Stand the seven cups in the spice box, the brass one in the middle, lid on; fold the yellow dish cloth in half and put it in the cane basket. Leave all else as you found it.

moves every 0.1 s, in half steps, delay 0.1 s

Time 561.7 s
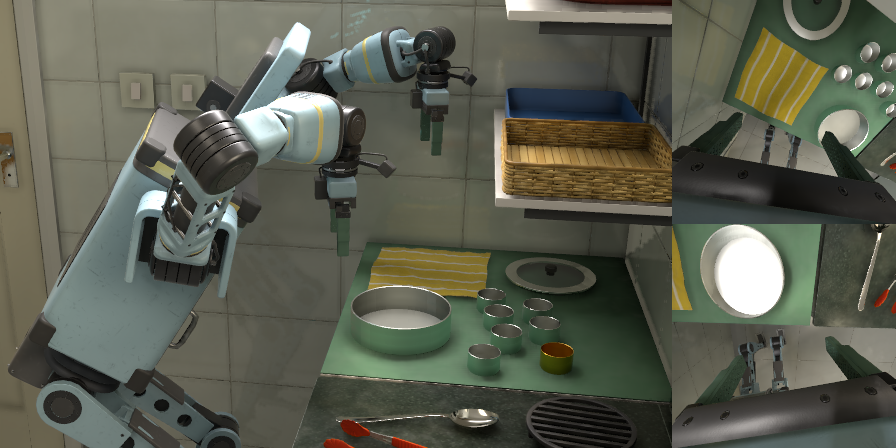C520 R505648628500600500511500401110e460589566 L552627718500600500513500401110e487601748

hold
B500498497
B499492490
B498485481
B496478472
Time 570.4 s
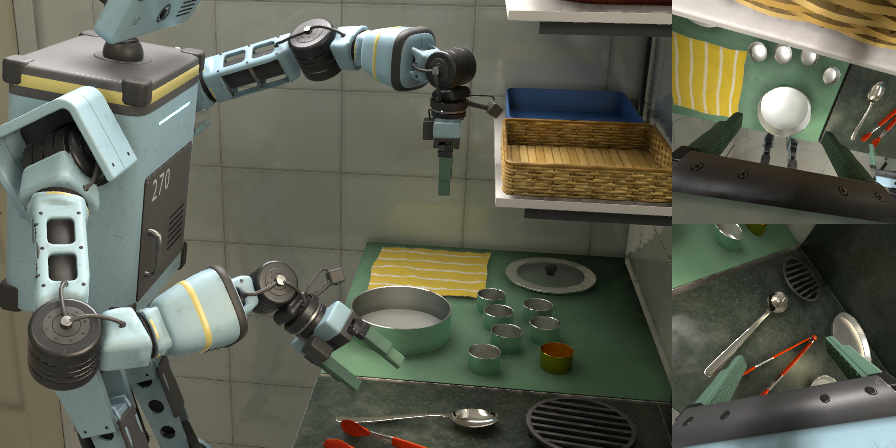C520 R521676555576565495552435445110e415643516 L554628653500600501487500401110e492572699

R517496506532532502500
R511498505528530501500
R509498507524526501500
R507500505518520502500
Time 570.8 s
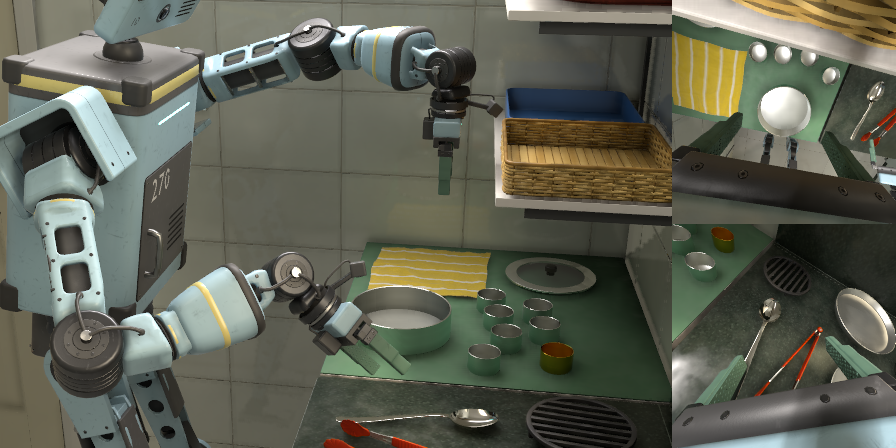C520 R526674556573568492535454418110e420649523 L554627653500600500487500401110e492572699

R505500505514514502500
R504498502510510501500
R502500502
hold
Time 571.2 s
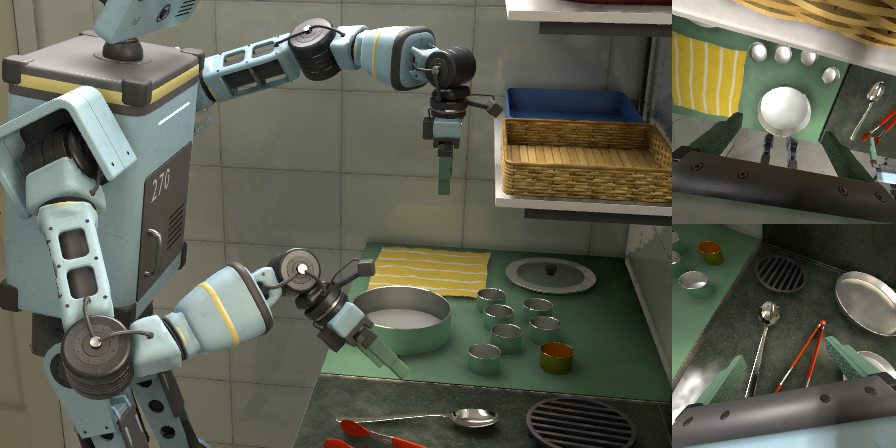C520 R527674558571570491522466408110e422652526 L554627653500600500487500401110e492572699

R500500500
hold
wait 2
L500502496498500500500
L499506490496498500500
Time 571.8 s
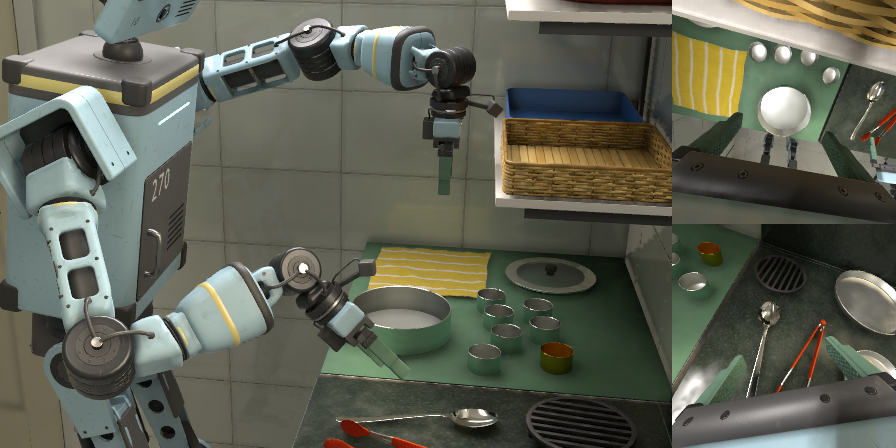C520 R527674558571570491522466408110e423652526 L554627653500600500487500401110e492572699

L496514483492494501500
L495518473488492503500
L494522465484488502500
L491526455478484501500
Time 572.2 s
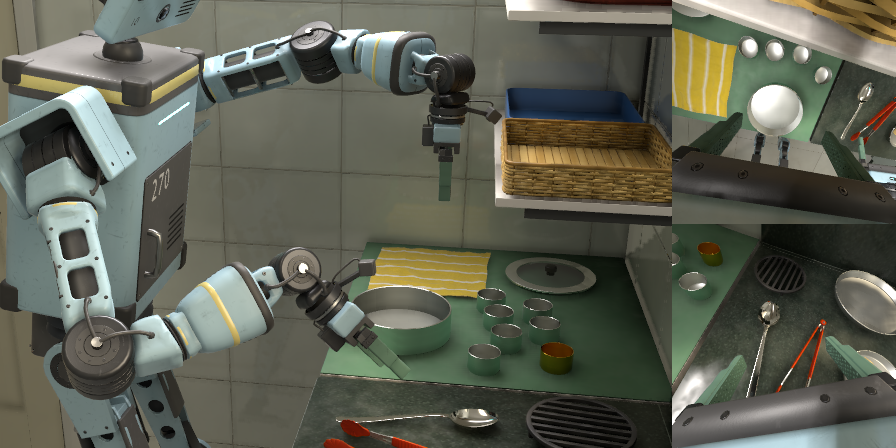C520 R527674558571570491522466408110e423652526 L553631648499600493492493401110e493574699

L488526448473482505500
L487526442471480507500e510532515
L484524434467476510500e510536519
L481516427462470514500e509534523
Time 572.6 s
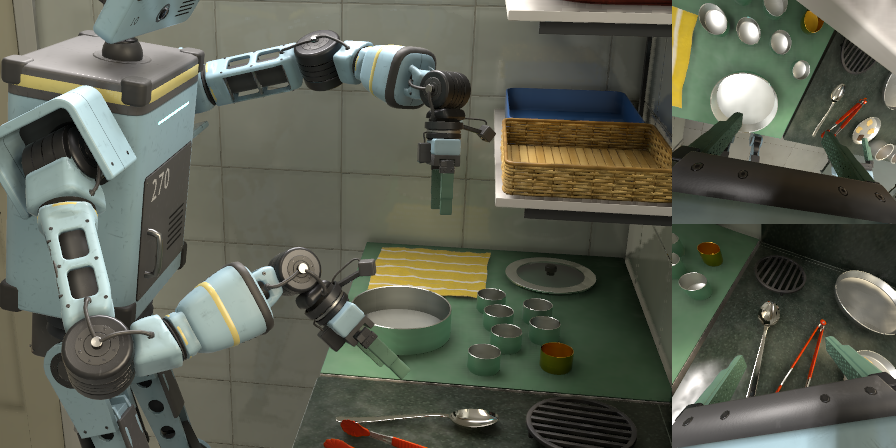C520 R527674558571570491522466408110e423652526 L551636636498596473507473404110e495578702

L477508423458466515500e511536528
L477496421455464521500e509538527
L477482423450462526500e507542527
L477472425448460532500e506546531
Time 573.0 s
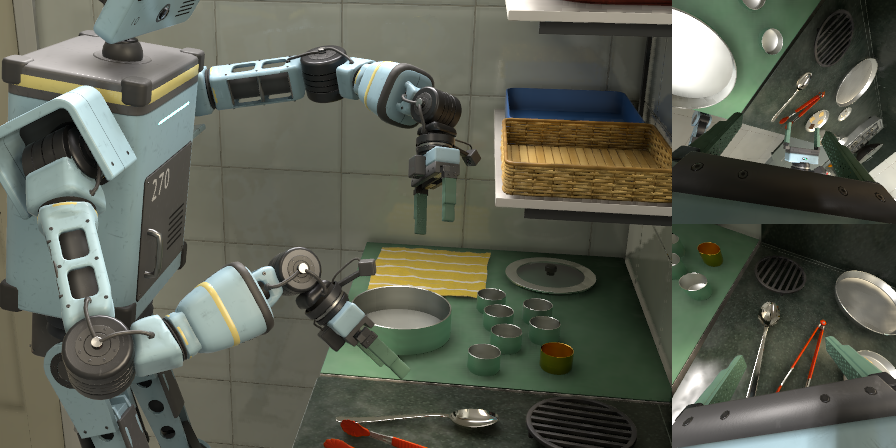C520 R527674558571570491522466408110e423652526 L547638621497585447532451419110e497586707

L480454429445458536500e504546533
L483446438442456545500e502552532
L486432448439456553500e500554532
L489430460440458561500e496558530
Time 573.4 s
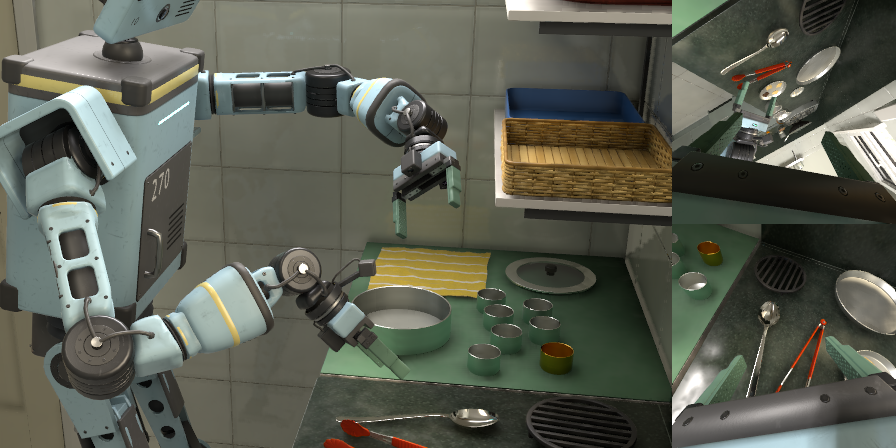C520 R527674558571570491522466408110e423652526 L542627604501551414573441466110e498596713

L493434471439458571500e495564526
L500438484438460579500
L508450497437464587500
L517464510436466593500
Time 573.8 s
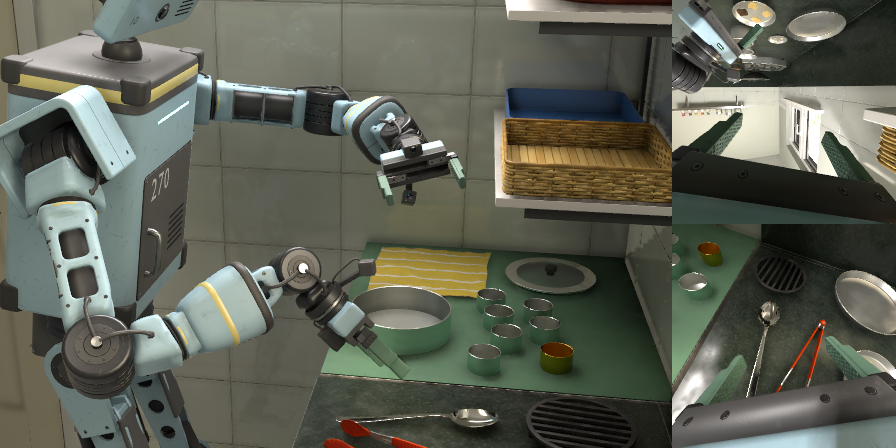C520 R527674558571570491522466408110e423652526 L541613598514510402598486513110e497609719

L525478523438468595500
L532492536440470597500
L536508549442470598500e478566517
L537526559442470598500e476562517
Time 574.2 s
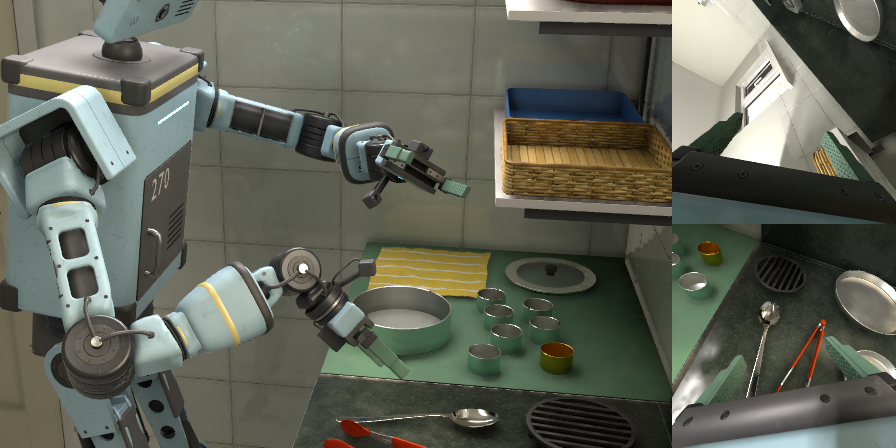C520 R527674558571570491522466408110e423652526 L546609603537487408580555524110e493624723

L534542565442470596500e472562517
L528556566444470594500e468560514
L522570569447468590500e466558514
L512580570451468587500e466554516
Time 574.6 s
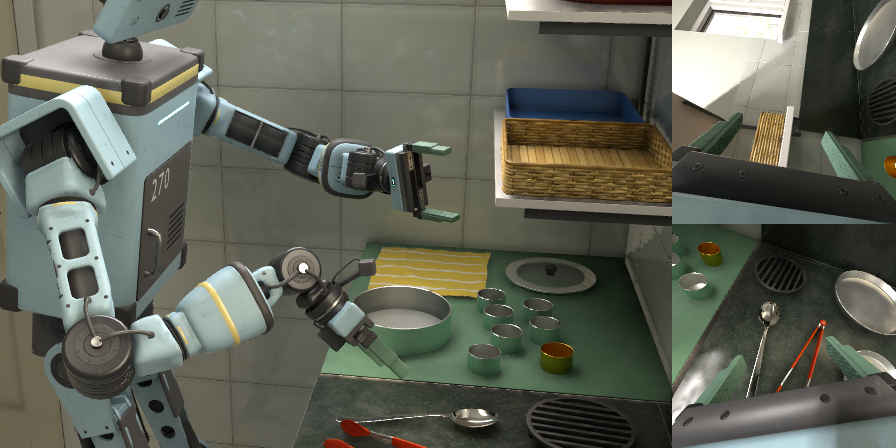C520 R527674558571570491522466408110e423652526 L554619618570492429508600496110e487637727

L500586568454468583500e466548516
L488590567456468577500e464544516
L478590564461466574500e464540516
L470590561465466570500e466538514
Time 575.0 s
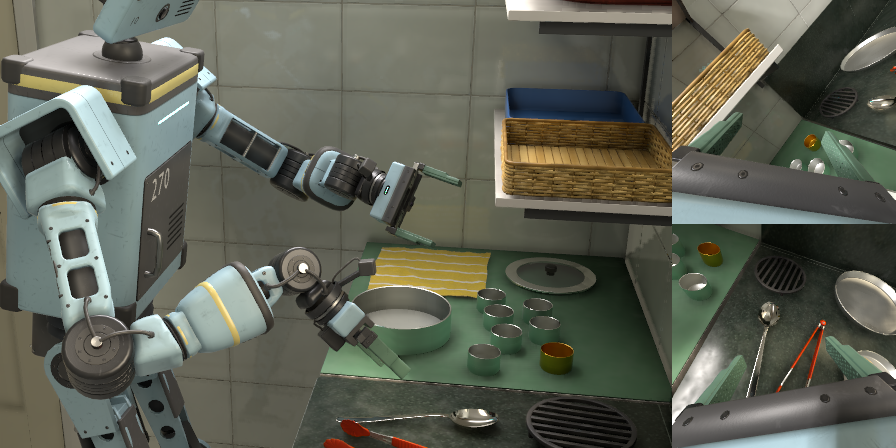C520 R527674558571570491522466408110e423652526 L552638634583518447456579458110e479648730

L463586556468468565500e466534514
L456580551473468559500e468530514
L452570547477470554500e471526511
L450566544482472548500e471524511
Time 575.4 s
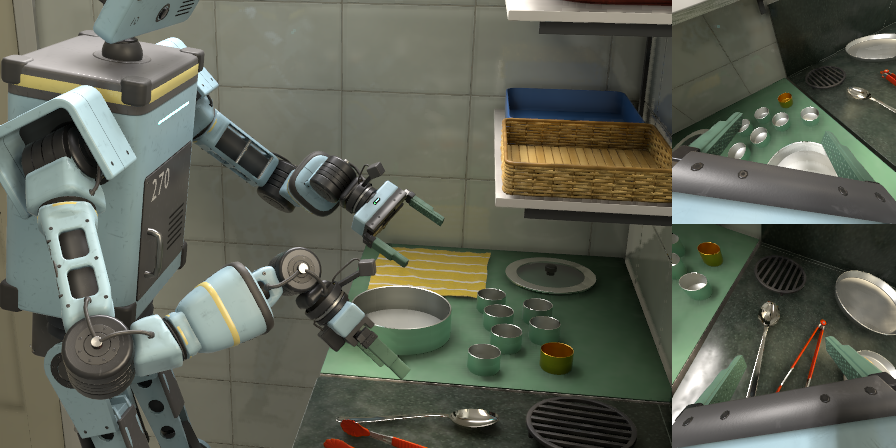C520 R527674558571570491522466408110e423652526 L543656646578547460440540430110e472655734

L451556540487474543500e472520511
L453548535489476537500e477516509
L456540529490480533500
L460534527493482527500
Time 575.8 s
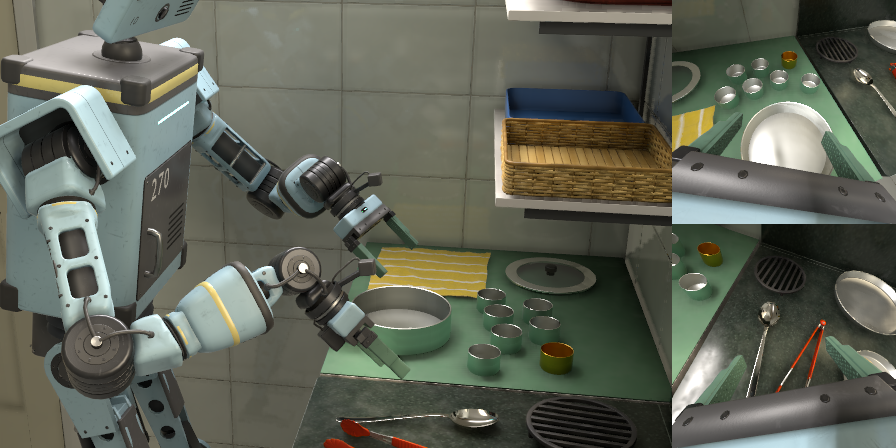C520 R527674558571570491522466408110e423652526 L534667653569564467446516417110e465660736

L467526522495486522500
L474520515496490518500
L483514510499492512500
L489508507499494508500
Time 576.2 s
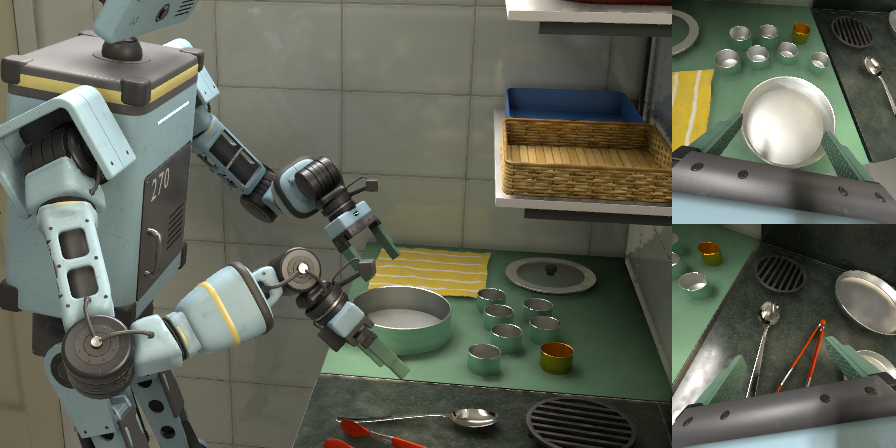C520 R527674558571570491522466408110e423652526 L526674658560575471454502411110e461663737

hold
hold
R499502510504500502460 L502502514500496500460
R497504522507502505460 L504502531500492500460
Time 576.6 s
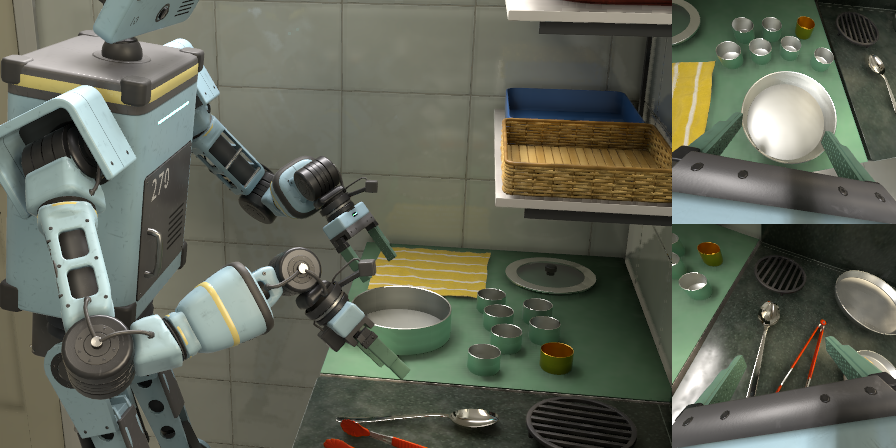C520 R527674558571570491522467408110e423652526 L525674659558576472456500410110e461663737

R495506542511504509460 L508500551500486500460e490492533
R491508561516504514460 L512500566502482500460
R489508577522506517460 L511500560502484500469
R488510585524506519460 L505500539500488500500
